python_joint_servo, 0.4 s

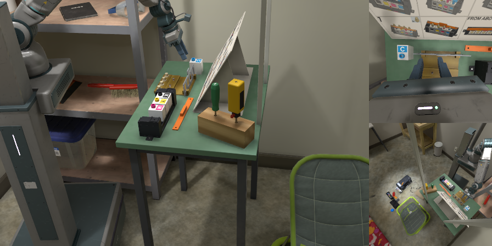R joints 83 45 19 98 -51 25 68, 252 -587 136, 1 -38 -93, -100 8 -4, 35. Torso joints 591. Base. Camera -1382 -698 856, 84 7 -54, 4 -100 -6
arm.servo_j([1.452, 0.785, 0.336, 1.707, -0.895, 0.445, 1.179])
arm.gripper.move(0.035)
torso.move(0.591)
base.move(0.000, 0.000, 0.000)

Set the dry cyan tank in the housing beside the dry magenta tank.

arm.servo_j([1.376, 0.894, 0.361, 1.582, -1.042, 0.375, 1.067])
